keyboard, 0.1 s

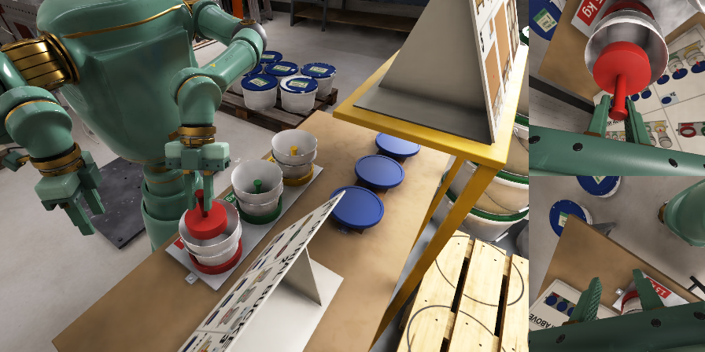R -349 416 341, 2 99 -13, -15 13 98, 46. L -143 412 369, -5 87 -49, 99 -1 -12, 21. Base. Camera 1432, -3 68 73, 100 4 0

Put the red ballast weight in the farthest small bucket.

L> f19 e1 x21
